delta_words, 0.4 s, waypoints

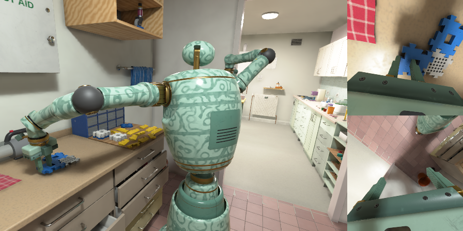R 409 117 1390, 0 100 0, -86 0 -51, 110. L -529 418 700, -4 99 13, 36 -11 93, 27. Base. Camera 445, 1 24 97, 100 -4 0

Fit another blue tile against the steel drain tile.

R right 0 L down 4 tipaway 0 close 13 B500500500
